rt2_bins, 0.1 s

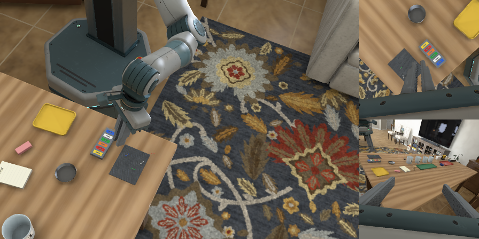R 645 -62 226, 56 78 -26, 83 -55 13, 128. L 603 598 82, 23 -11 -97, -44 -90 0, 9. Camera 1008 937 1070, -48 -20 -85, -52 85 10

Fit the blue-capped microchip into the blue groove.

0 128 128 128 128 128 128 0 128 132 123 123 118 128 236
